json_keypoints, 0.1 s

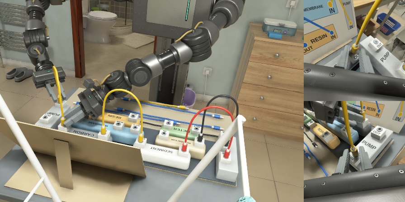R 606 -299 95, 53 70 -48, 79 -61 0, 23. L 721 -202 94, 58 -64 -51, -74 -67 0, 24. Base. Camera 1370 210 648, -83 -17 -53, -25 96 9
{"right": {"points": [542.1, -382.4, 152.4, 589.0, -285.6, 95.1, 623.3, -312.0, 94.9]}, "left": {"points": [651.3, -125.4, 154.3, 704.6, -216.9, 93.7, 736.9, -187.6, 93.8]}, "base": [0.0, 0.0, 0.000]}

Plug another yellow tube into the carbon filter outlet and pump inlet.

{"right": {"points": [542.2, -382.3, 152.7, 587.1, -283.9, 95.4, 625.4, -313.4, 95.2]}, "left": {"points": [651.2, -125.3, 154.3, 702.6, -218.5, 93.7, 738.7, -185.9, 93.8]}}
